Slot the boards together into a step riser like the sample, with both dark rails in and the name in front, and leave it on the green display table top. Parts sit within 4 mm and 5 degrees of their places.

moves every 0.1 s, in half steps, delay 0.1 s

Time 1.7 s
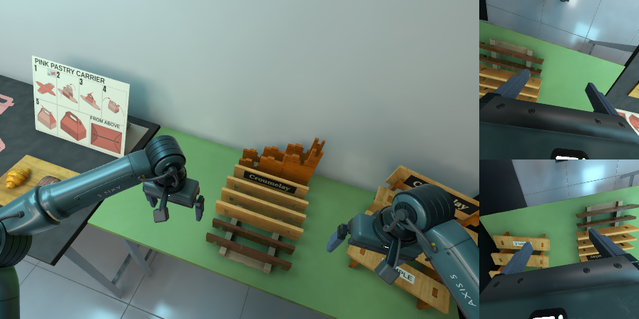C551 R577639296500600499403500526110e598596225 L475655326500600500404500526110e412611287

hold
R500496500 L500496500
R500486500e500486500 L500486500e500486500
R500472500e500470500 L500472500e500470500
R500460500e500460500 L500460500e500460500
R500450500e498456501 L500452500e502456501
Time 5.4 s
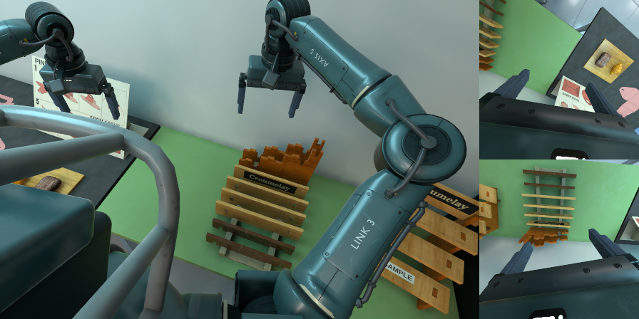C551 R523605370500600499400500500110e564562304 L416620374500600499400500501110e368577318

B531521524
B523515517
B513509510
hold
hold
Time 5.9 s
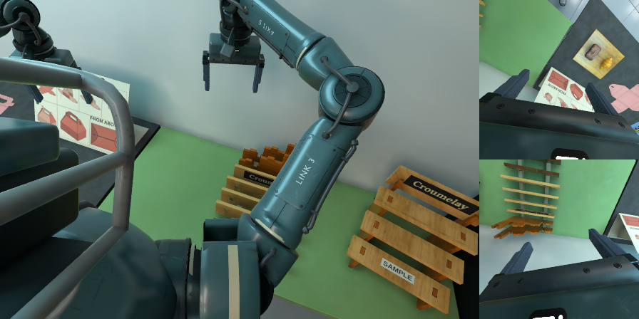C551 R505605388500600499400500494110e548562327 L398620383500600499400500494110e352577326

hold
hold
hold
hold
hold
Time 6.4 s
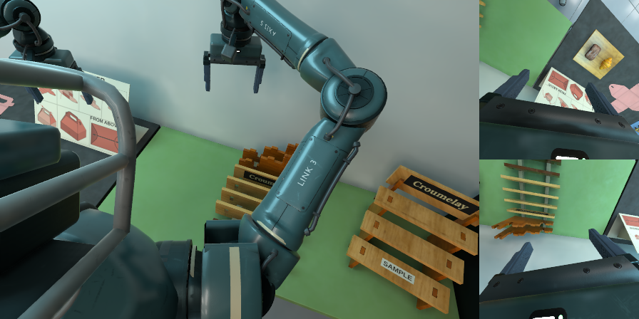C551 R505605387500600499400500494110e548562327 L399620383500600499400500494110e352577325

R476510497501504519460 L536500505502500480460
R448518493499508539460 L574498510502498457460
R428516491497514558460 L602488516503494440460
R416506489496520570460 L617472521507492429460
R417486492495526574460e551544484 L619450527507488421460e490538505
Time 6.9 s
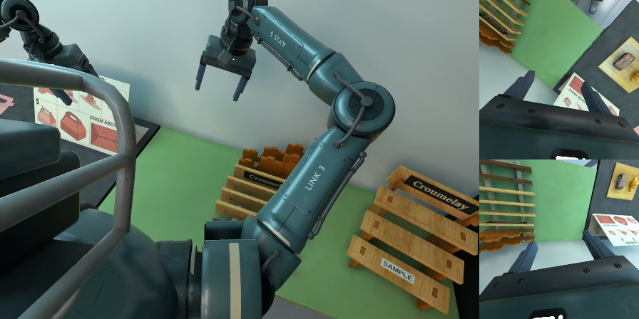C551 R493607386468595500405468502084e554567327 L415618385533594502406533491087e351581327

R426466497494530575460e548540479 L611430533508484419460
R439446502492534575463 L592410540508478419461
R454434507488536574500 L574398545505474420500
R471426514485538571500 L552388551503472421500
R485420521483540570500 L531384557503470421500
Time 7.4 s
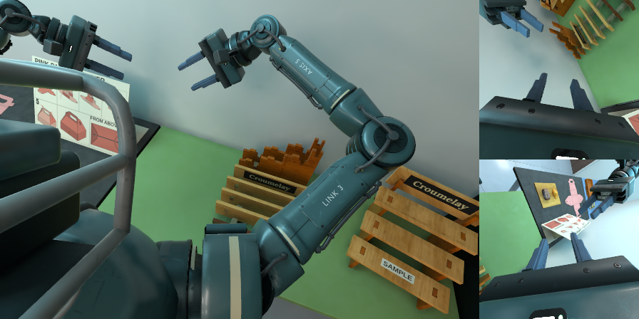C551 R477595386417555513451418530039e566579322 L441596396586548519455588482042e349592329

R503416526480540567500e531530472 L506382562500466423500
R519416529478540566500e531526467 L485384564496464424500
R536418532476540566500e528528469 L461390566491462426500
R550424536474540565500e526530470 L442402568488462428500
R562430537474540567500e523530471 L423416569484460428500
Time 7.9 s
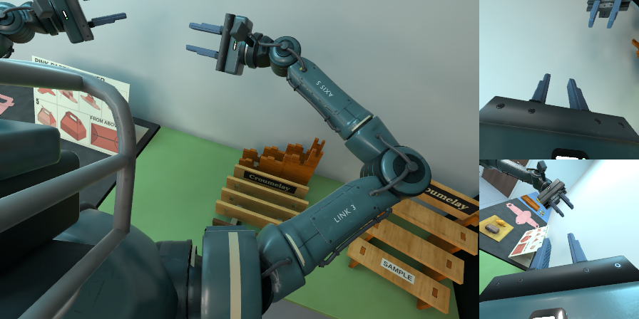C551 R481573394409504542521419554033e575587314 L438566413586487549528593475034e350602330

R573440536472538567500 L408436569480460429500
R583450535470536566500 L396458567475460432500
R590462535468534566500 L393484566470460434500
R595478533466534565500 L390506561465460437500e487468488
R600492530464532564500 L390530555460462438500
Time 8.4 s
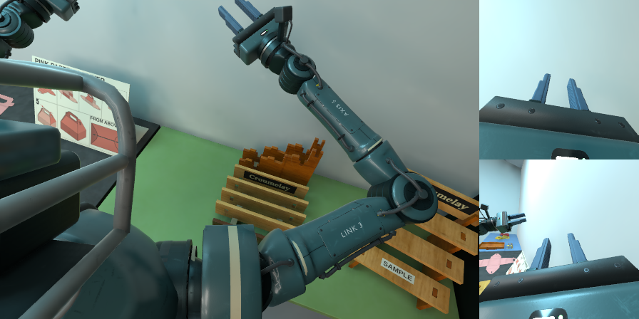C551 R502560403438473573578467553033e580595307 L412554431543460581585550480034e348602329

R599508525462530564500 L394558547453464440500
R596520522462530564500 L405580538448466443500
R593536517460530563500 L419598526445468448500
R586550511458528563500 L431612513442470451500
R580564505456528562500 L449626497437474454500
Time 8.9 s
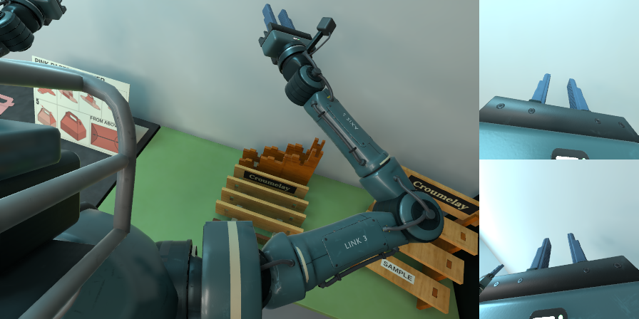C551 R531567409482482597588542524033e584600300 L384577441495498600599490505034e345596326

R570576498455526560500 L466632481434478455500
R562588489453526559500 L484636462431482458500
R549594481451528558500 L500634444428484462500
R538600470450528556500 L514626425425488465500
R529606461448528553500 L525616409424492467500
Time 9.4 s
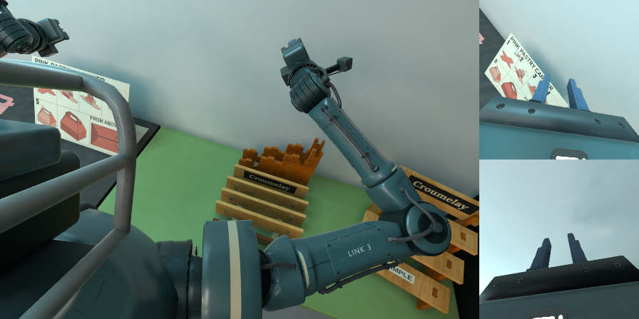C551 R545588406506519598556581481033e585601296 L380609431489556582589468534034e345596326

R519608449445528550500 L534600393423494471500
R511606436441528549500 L538584380420498474500e502500501
R501602421439530544500 L538564365419504478500
R494598408436530539500 L533542355420506482500
R489588397433530534500 L525518353421510487500
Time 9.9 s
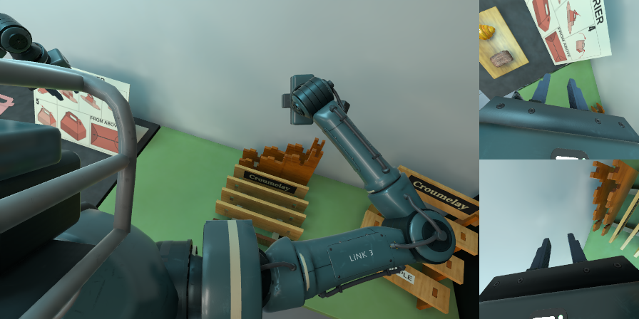C551 R548616389510570571507570429033e586602293 L389632399506597524581481555034e345597326

R486576385431530529500 L515500358423514492500e502492501
R489558376429528520500 L505488385437514496500e502470499
R492542372431526515500 L498482418454510499500e501468496
R497524393441520507500 L496488457475506501500e501478496
R501510421456514501500 L500496487e501492498
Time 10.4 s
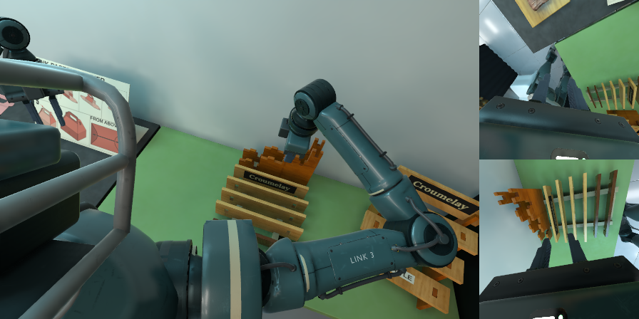C551 R546633354504599510472510404033e586602292 L391631368511594467586508550034e345593325

R500504458475506499500
R500502487492502500500
hold
L500500500
R503502505
R506512523
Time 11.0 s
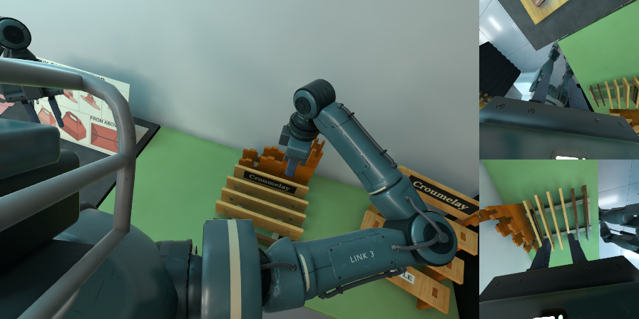C551 R546633349505600498469500405033e586602292 L391631368510594466586508550034e345593325

R512526543
R522540567e491498531
R527550585e485496543
R528556594
R529560597
